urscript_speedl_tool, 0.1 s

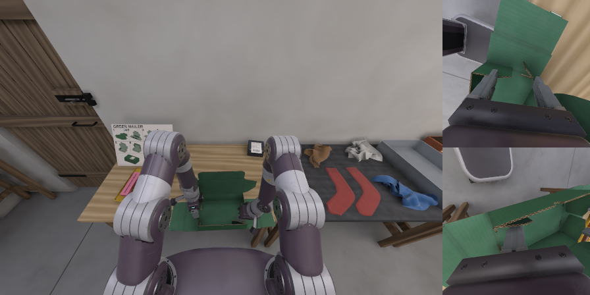R 91 789 298, -42 91 5, -91 -42 -8, 0. L -134 759 343, 0 100 0, -20 0 98, 75. Base. Camera 843, 0 69 73, 100 0 0

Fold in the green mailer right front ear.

speedl(in_tool([-0.070, -0.165, -0.104, 0.00, 0.00, 0.00]), a=5) # right
rq_move(254) # right
speedl(in_tool([0.000, 0.000, 0.000, 0.00, 0.00, 0.00]), a=5) # left
rq_move(50) # left
set_base([0.000, 0.000, 0.00])
